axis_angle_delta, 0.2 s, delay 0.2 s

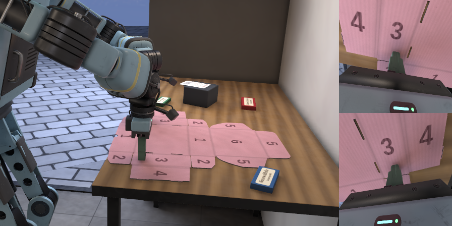R 447 -164 15, 1 0 -100, -1 -100 0, 0. L 442 156 15, 2 0 -100, 0 -100 0, 0. Base. Camera 530 -1164 480, -1 95 -32, 100 3 5

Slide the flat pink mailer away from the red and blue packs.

right position: -1.2 -0.4 -0.8; rotation: -0.26 0.96 -0.09 1.0
left position: -1.4 -0.1 -0.8; rotation: 0.12 0.99 -0.11 1.0
base: 0.0 0.0 0.0
